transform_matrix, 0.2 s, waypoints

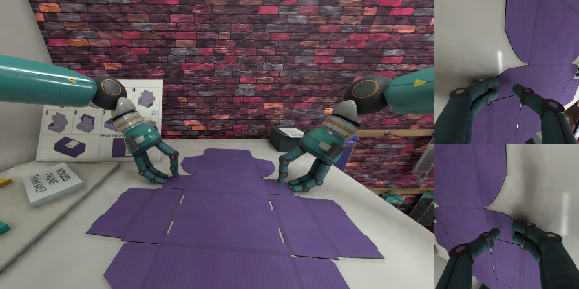R 514 -157 22, 0 46 -89, -2 -89 -46, 20, tips 0 -19 146, 12 18 146, -12 18 147. L 521 161 24, -1 -47 -88, 0 -88 47, 23, tips 0 19 145, 12 -20 147, -12 -21 147. Base. Camera 199 7 251, 92 6 -39, 7 -100 0
right matrix: 1.000 -0.017 0.003 0.514 -0.017 -0.888 0.460 -0.157 -0.005 -0.460 -0.888 0.022; gripper: 0.020; thumb: 0.000 -0.019 0.146; index: 0.012 0.018 0.146; middle: -0.012 0.018 0.147
left matrix: 1.000 -0.002 -0.009 0.521 -0.006 -0.884 -0.468 0.161 -0.006 0.468 -0.884 0.024; gripper: 0.023; thumb: 0.000 0.019 0.145; index: 0.012 -0.020 0.147; middle: -0.012 -0.021 0.147
base: 0.000 0.000 0.000

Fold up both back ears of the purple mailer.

right matrix: 1.000 -0.016 0.003 0.538 -0.015 -0.884 0.467 -0.189 -0.004 -0.467 -0.884 0.020; index: 0.012 0.018 0.147
left matrix: 1.000 -0.005 -0.011 0.544 -0.010 -0.883 -0.470 0.123 -0.007 0.470 -0.883 0.022; gripper: 0.019; thumb: 0.000 0.020 0.145; index: 0.012 -0.017 0.147; middle: -0.012 -0.016 0.147
base: -0.001 -0.001 0.000
